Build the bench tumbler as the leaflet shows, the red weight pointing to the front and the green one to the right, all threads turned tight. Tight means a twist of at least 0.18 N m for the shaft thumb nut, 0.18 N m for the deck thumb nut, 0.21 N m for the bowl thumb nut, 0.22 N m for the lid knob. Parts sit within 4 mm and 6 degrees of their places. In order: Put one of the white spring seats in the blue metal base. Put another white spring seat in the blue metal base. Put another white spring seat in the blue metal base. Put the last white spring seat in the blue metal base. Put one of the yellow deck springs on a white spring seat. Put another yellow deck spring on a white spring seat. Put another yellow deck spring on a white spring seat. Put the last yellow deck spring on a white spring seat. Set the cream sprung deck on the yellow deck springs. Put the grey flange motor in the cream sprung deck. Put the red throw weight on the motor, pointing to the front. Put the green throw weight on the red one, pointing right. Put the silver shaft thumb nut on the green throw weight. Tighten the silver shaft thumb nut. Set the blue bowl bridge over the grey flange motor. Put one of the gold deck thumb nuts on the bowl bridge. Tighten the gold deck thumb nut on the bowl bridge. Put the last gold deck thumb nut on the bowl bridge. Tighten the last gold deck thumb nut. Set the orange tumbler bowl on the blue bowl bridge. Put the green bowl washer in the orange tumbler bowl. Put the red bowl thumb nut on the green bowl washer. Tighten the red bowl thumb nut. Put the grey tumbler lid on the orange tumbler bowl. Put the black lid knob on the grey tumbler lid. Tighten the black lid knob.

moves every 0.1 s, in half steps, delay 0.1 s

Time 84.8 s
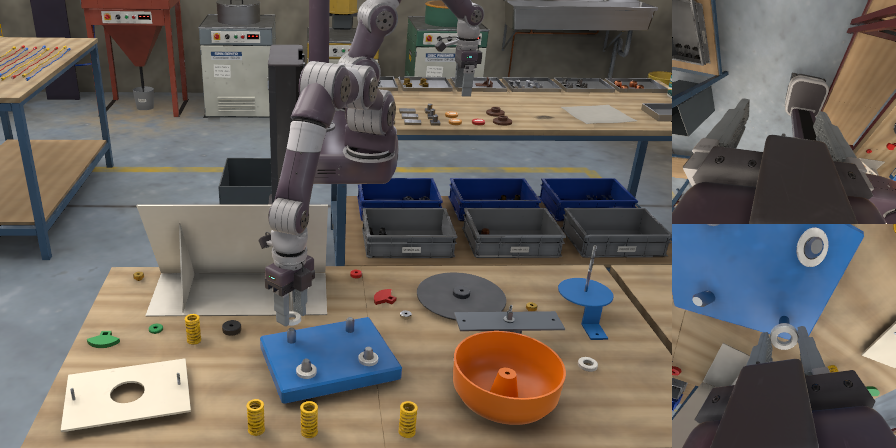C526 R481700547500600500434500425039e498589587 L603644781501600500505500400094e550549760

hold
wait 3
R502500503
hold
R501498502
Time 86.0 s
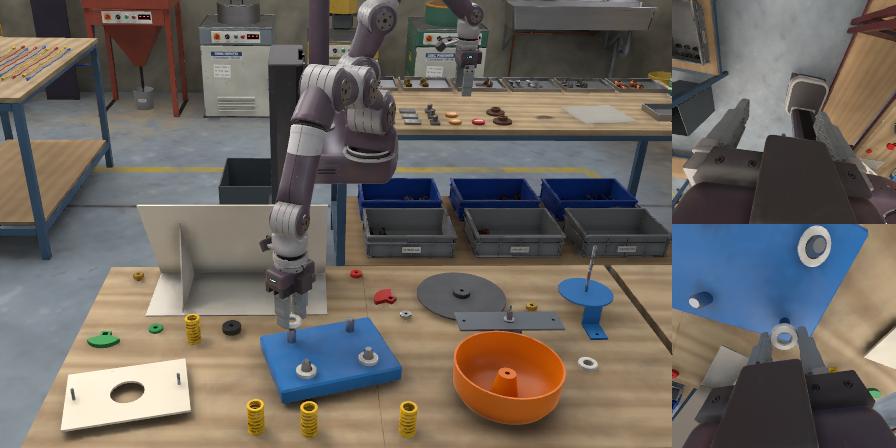C526 R481703547500600500434500425039e498590587 L603644781501600500505500400094e550549760

R498530501
R499528503
R501526502
R501518502
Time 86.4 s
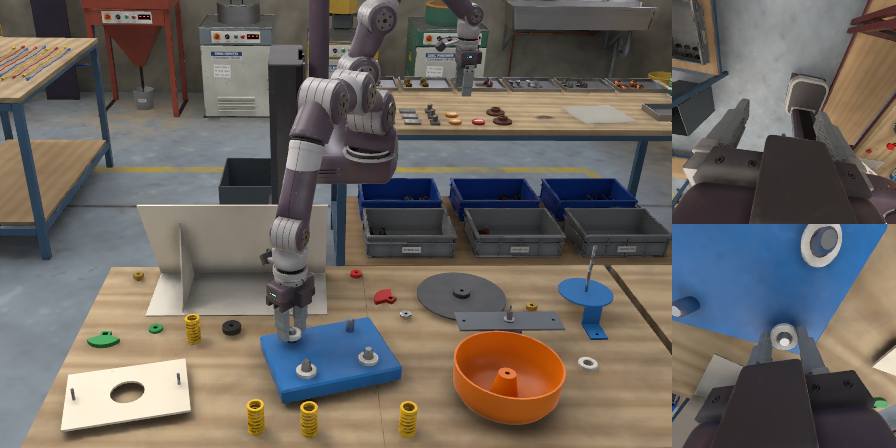C526 R481710547500600500434499425039e497596585 L603644781501600500505500400094e550549760

R501512502
R501506502
hold
hold
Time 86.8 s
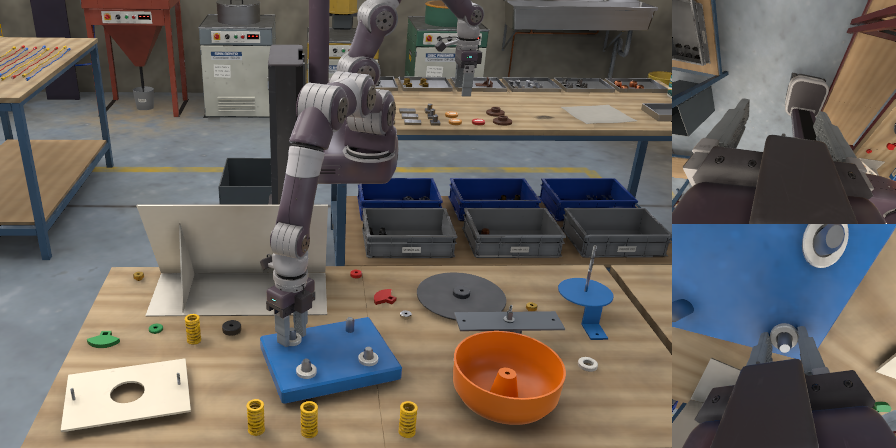C526 R481713547500600499434499425039e497599584 L603644781501600500505500400094e550549760

hold
R499500503501500502512
hold
hold
hold
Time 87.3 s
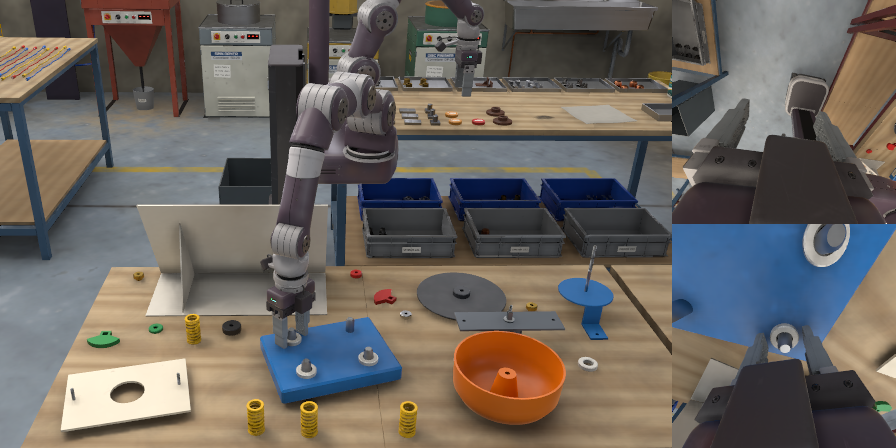C526 R481713547499600500434499425051e497599584 L603644781501600500505500400094e550549760

R501482502
R503458501
R510444501
R524444501498502501500
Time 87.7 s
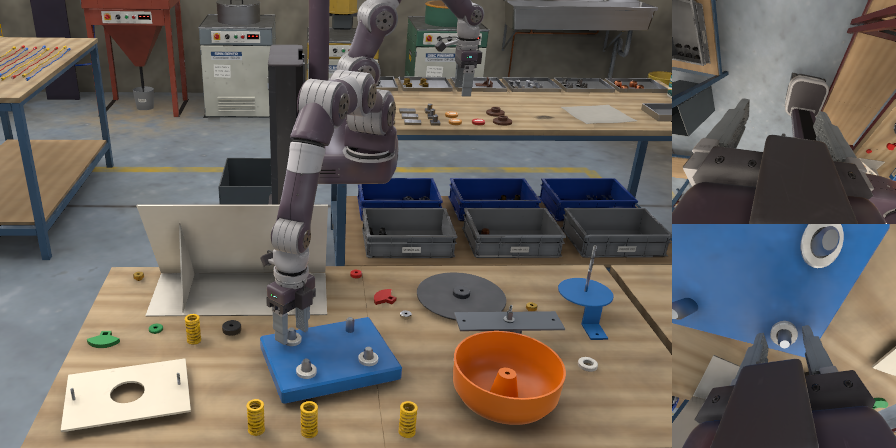C526 R481709547499600500434499425051e497596585 L603644781501600500505500400094e550549760

R548454501496502500509
R574468498494502502500
R593478498494502502500
R600484498494502502500
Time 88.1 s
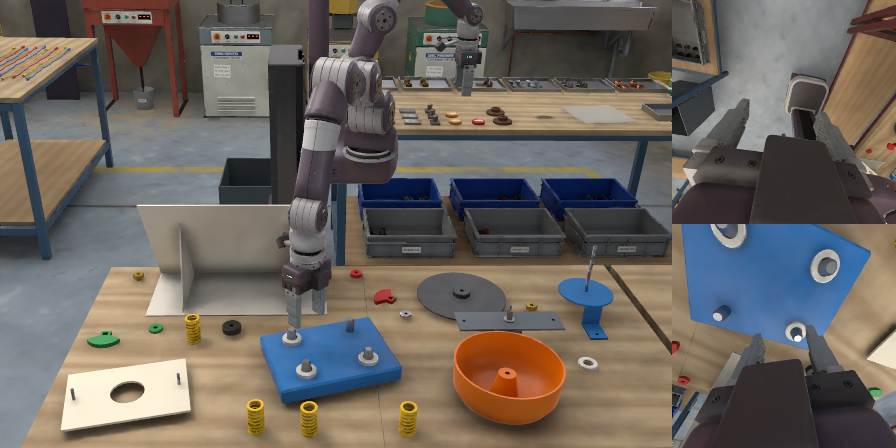C526 R492699546498600496433495426060e505586587 L603644781501600500505500400094e550549760

R600486498491502501500
R600488498492502498500
R602490497492504498500
R602492497492504498500
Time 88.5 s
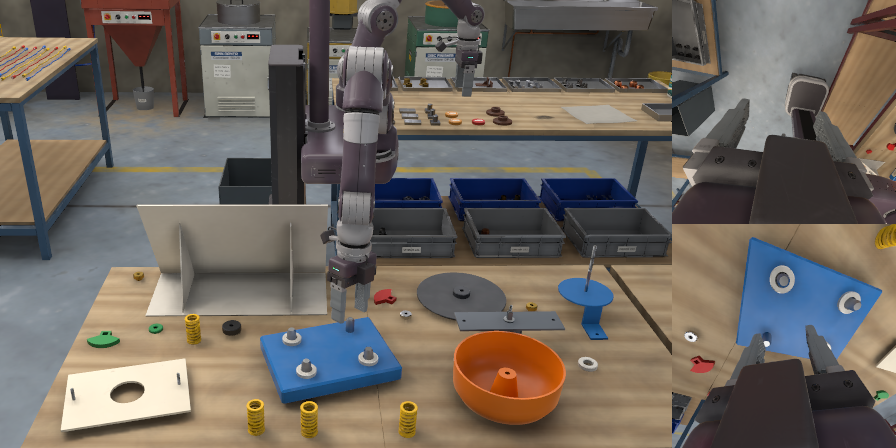C526 R514696545496599490432490428060e519581588 L604644781501600500505500400094e550549760

R602494497491502496500e564490500 Le498500501
R602494497491502496500
R602498497491502494500
R604498496491502494500
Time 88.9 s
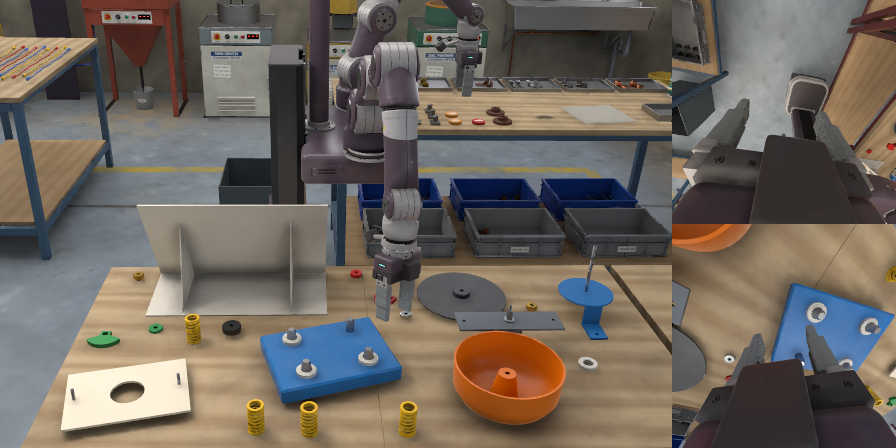C526 R537695544497599483430486430060e534579589 L604644781501600500505500400094e550549760

R604500496491502494500
R602500497490502492500
R602502497492502491500
R602504497492502491500
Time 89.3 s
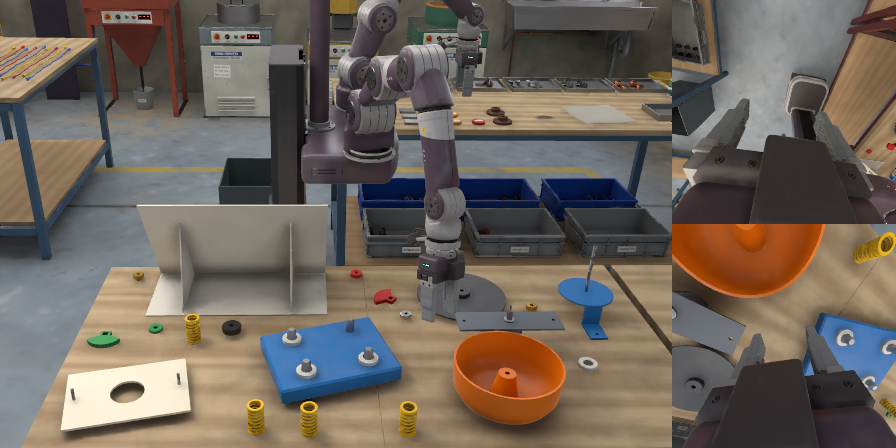C526 R560695543501597476428484433060e547580591 L604644781501600500505500400094e550549760

R602504497494500490500
R605500497494500490500
R604500496494502490500
R602500497493502488500
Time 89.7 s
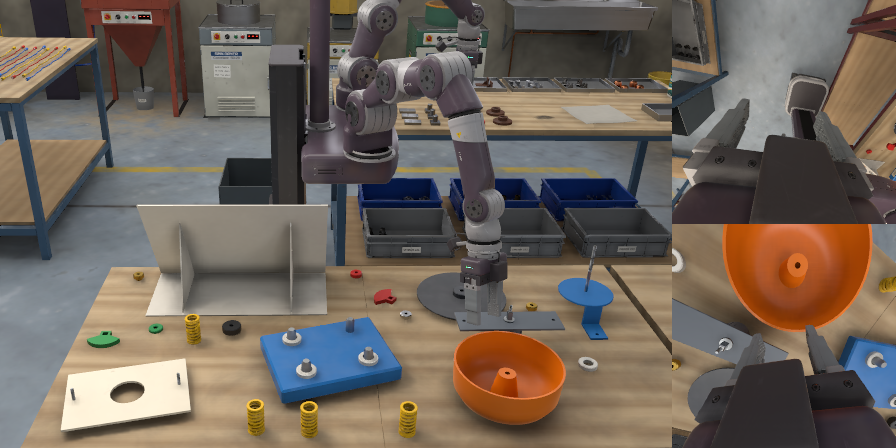C526 R584695542507596472426486434060e559585594 L604644781501600500505500400094e550549760

R603500498494500487500
R602500497496500486500
R604504496496502486500
R602510497496502486500
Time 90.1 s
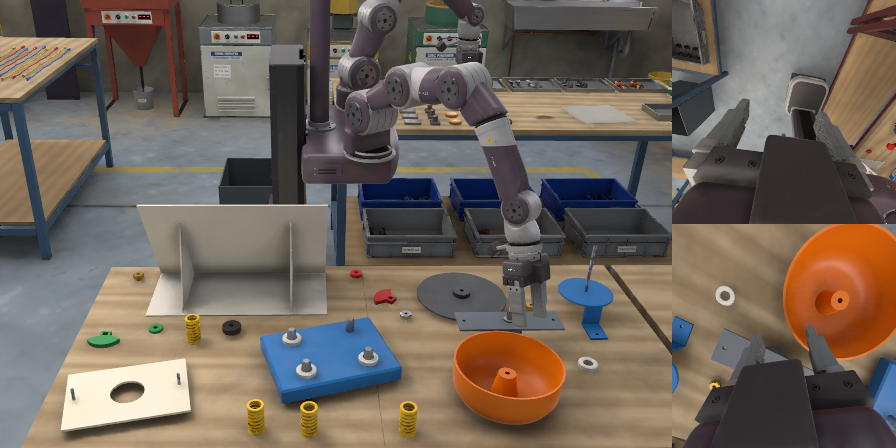C526 R607696541515594468424489435060e569591597 L604644781501600500505500400094e550549760

R599520496496500486500
R595534497498500485500
R583540497499500487500
R562540501498500489500
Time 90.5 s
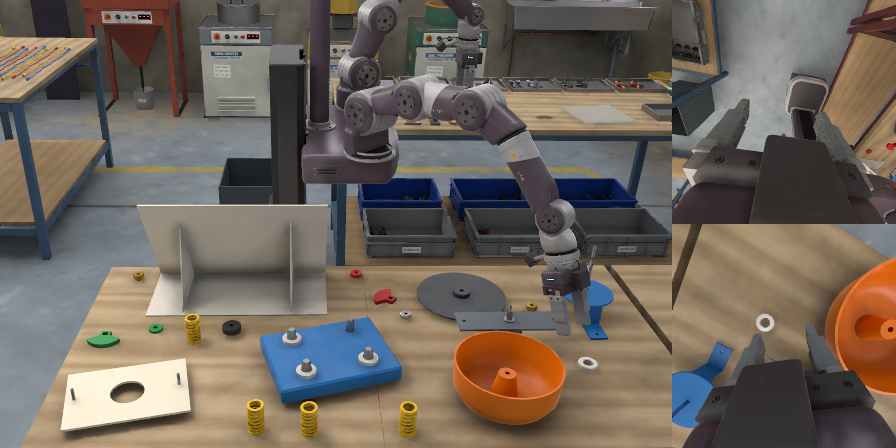C526 R629701540523591466423496437060e579605599 L604644781501600500505500400094e550549760

R539532501
R519522500500498496500
R504514500
R502508499
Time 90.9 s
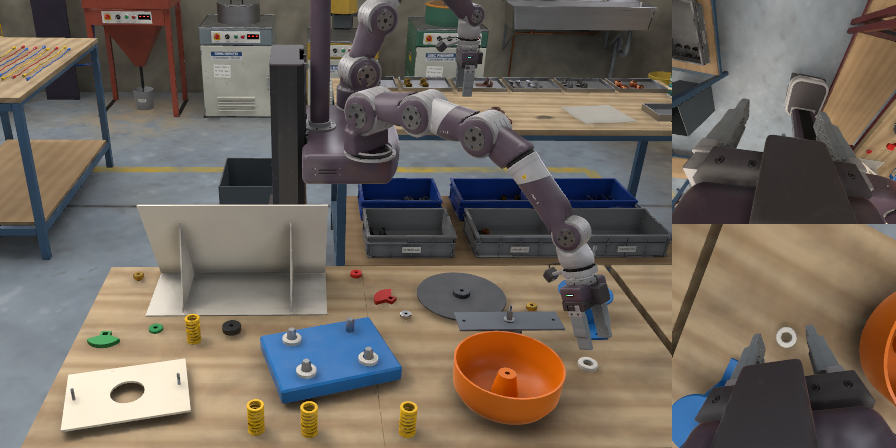C526 R640708540527590466423499436060e582617599 L604644781501600500505500400094e550549760

hold
hold
R498498501
hold
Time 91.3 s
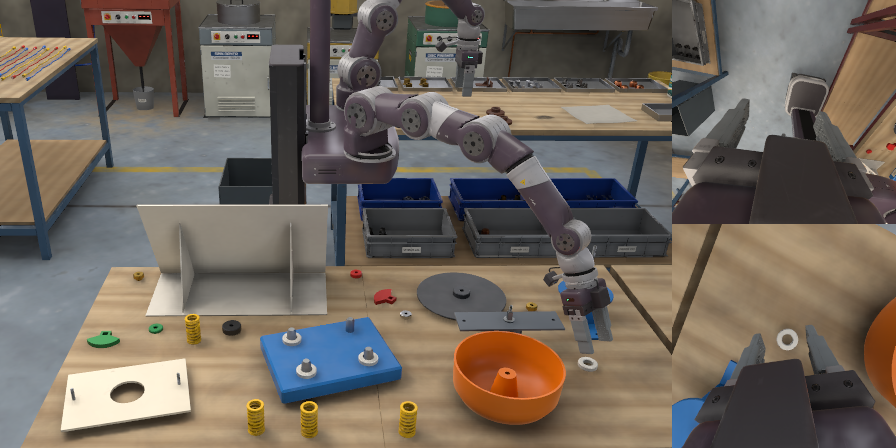C526 R640710539528590466423499436060e583619599 L604644781501600500505500400094e550549760

hold
hold
R497496502
R495496503
hold
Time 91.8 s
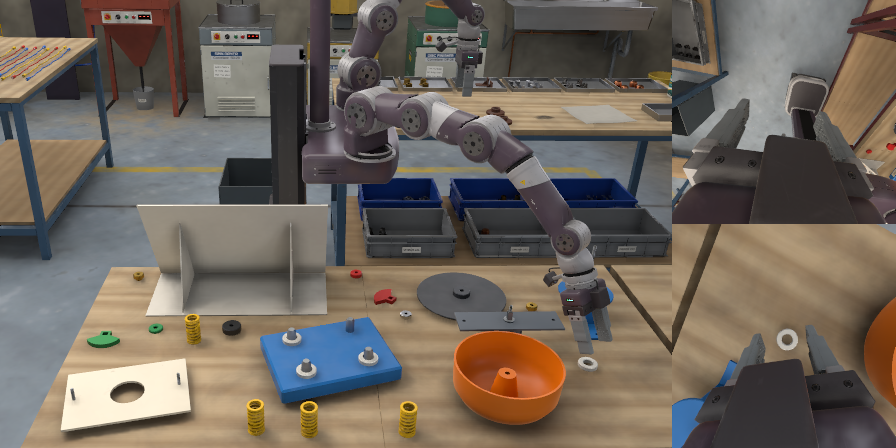C526 R640710540528590466423499436060e582619599 L604644781501600500505500400094e550549760

hold
hold
R497522502
R495546503
R497546502
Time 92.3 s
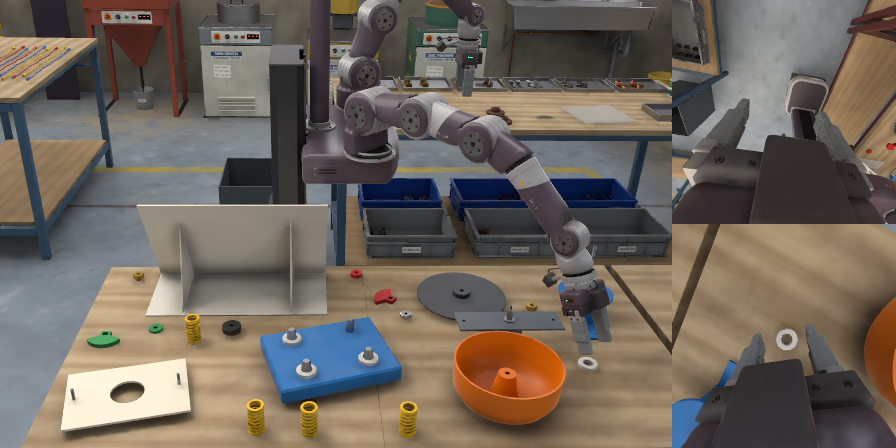C526 R640712540528590466423499436060e582621599 L604644781501600500505500400094e550549760

R498532501499500498500
R497520502
R497512502
hold
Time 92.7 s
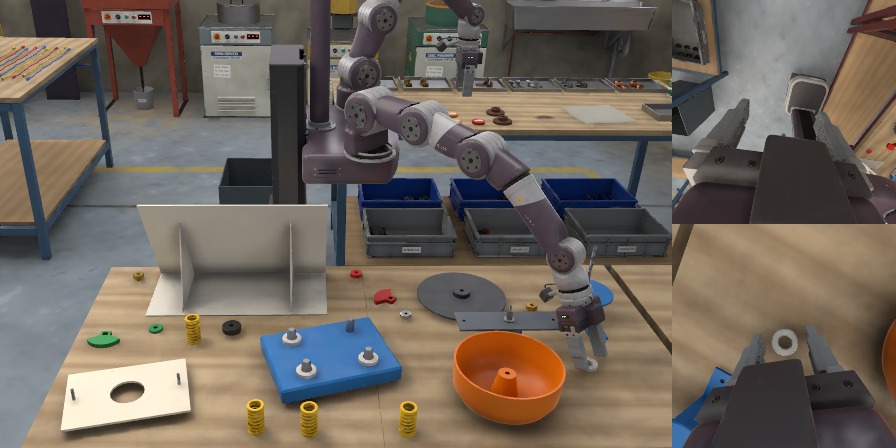C526 R640720540528590466423500436060e582629599 L604644781501600500505500400094e550549760

hold
hold
R498498504500500500460
R498498504500500500460
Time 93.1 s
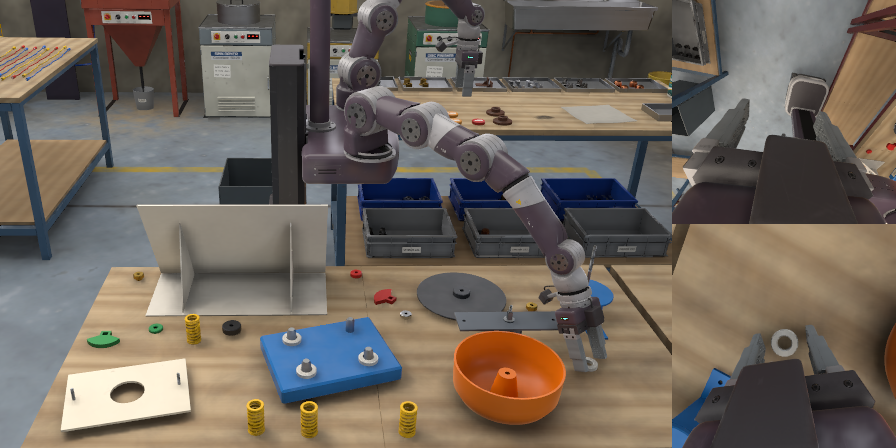C526 R640721540528589465423500436060e582630599 L604644781501600500505500400094e550549760

R498496501500500500460
R498496501500500500490
R492484503500500500490
R483460504499498503490
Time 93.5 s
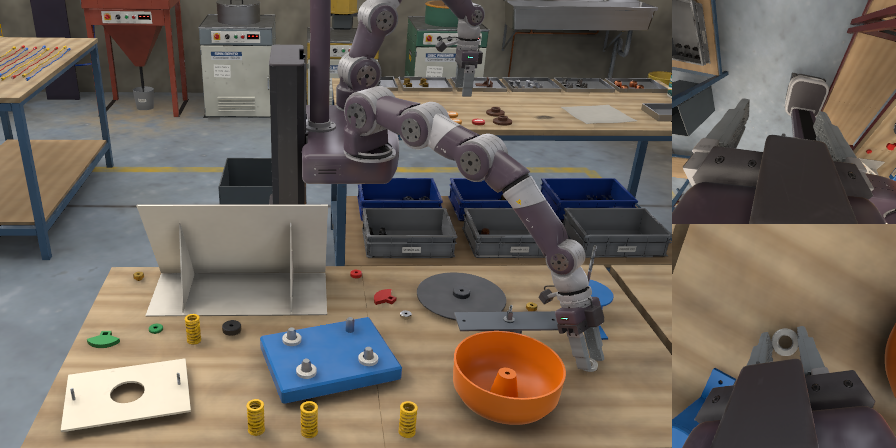C526 R639721540528590466423500436039e582630599 L604644781501600500505500400094e550549760

R465440505501492509500
R440434510502488515500
R421432514505484518500
R414432514507480522500
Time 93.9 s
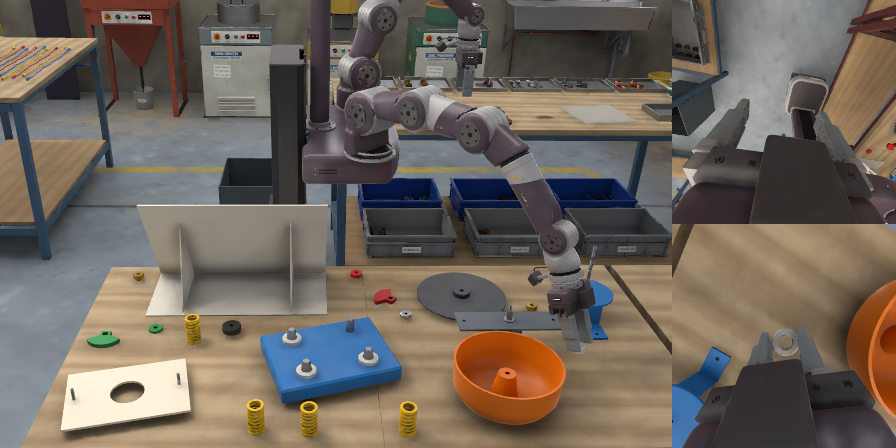C526 R630709541524592468428494431039e580614598 L604644781500600500505500400094e550549760

R410438515508478521500
R405446515509478518500
R401456515511476517500
R398470518512474516500
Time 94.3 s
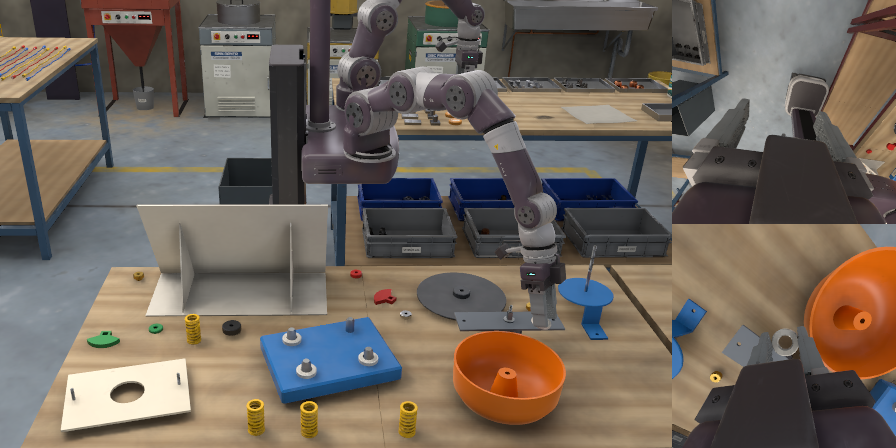C526 R610696544516596476442489419039e572595597 L604644781500600500505500400094e550549760

R394484520515472512500
R393492518515472509500
R395498517516470506500
R394500520514470503500
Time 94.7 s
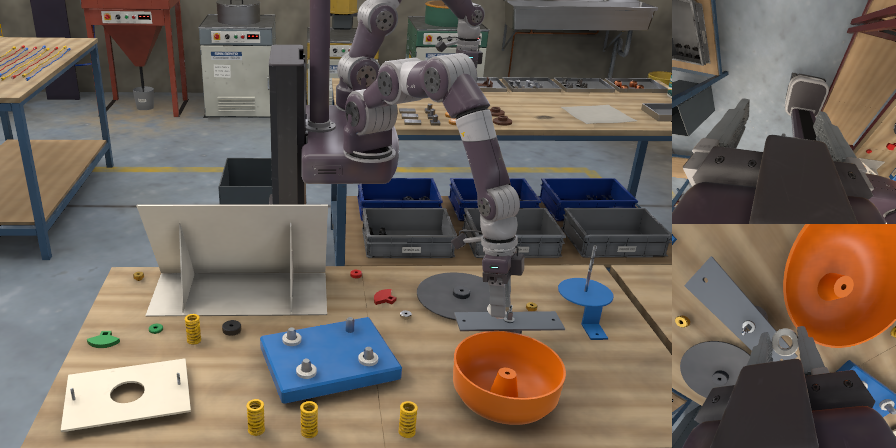C526 R587694547511599489461494408039e560585594 L604644781500600500505500400094e550549760

R394500520513470499500
R394498520514470496500
R395498517512472493500
R396498519510472489500
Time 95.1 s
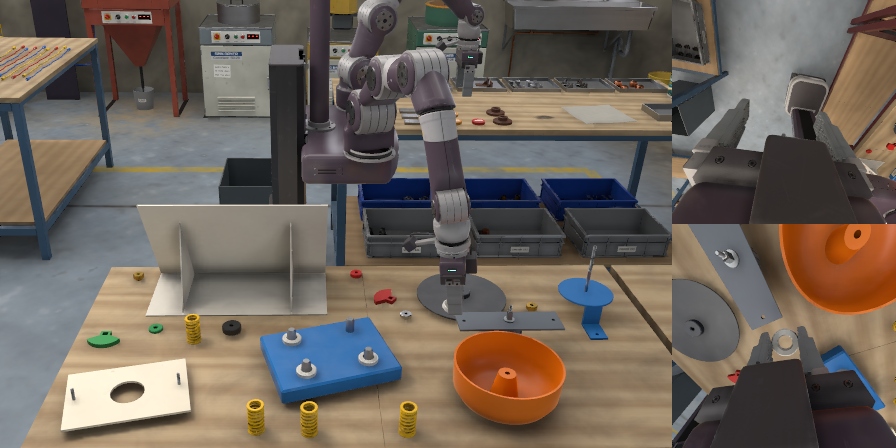C526 R564694551514599502483504402039e546582590 L604644781500600500505500400094e550549760

R399496517506470487500
R398496518505470485500
R399494517503472482500
R398496515499474479500e416504491 Le498500501
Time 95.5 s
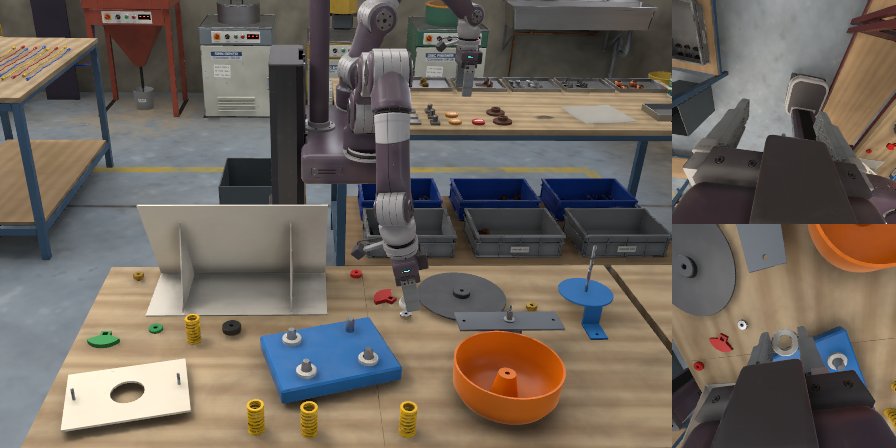C526 R542694554524597510506509401039e529582588 L604644781501600500505500400094e550549760

R400500514496474479500
R404504513493476478500
R420508513493480481500
R446516508494486487500
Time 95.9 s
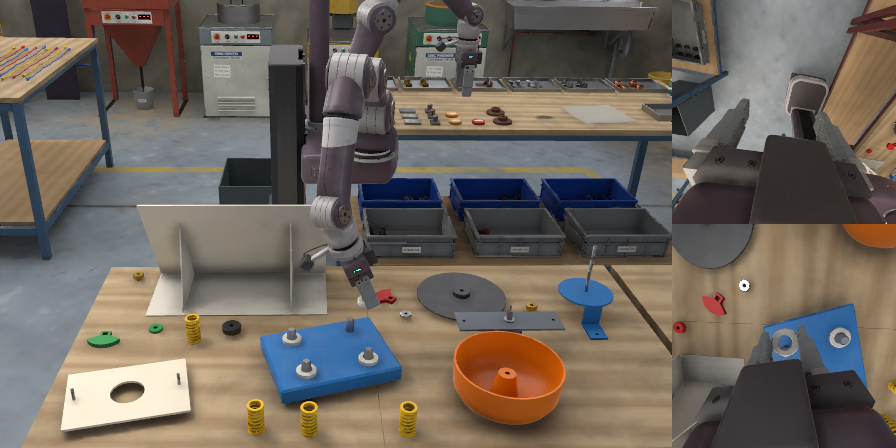C526 R520694557537592513526503403039e510584587 L604644781501600500505500400094e550549760

R470518505496492493500
R486514504
R495508503
R498504501500500500500
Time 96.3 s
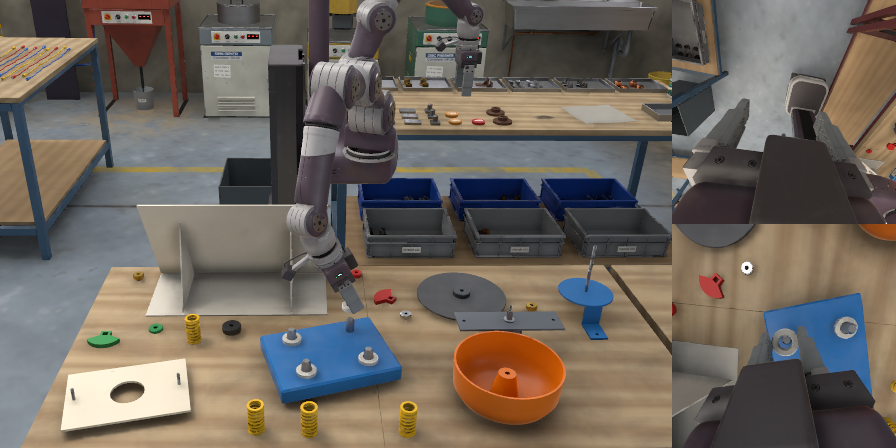C526 R514698558541590513531500405039e502589587 L603644781501600500505500400094e550549760

R498502501
R499500503
hold
hold
hold
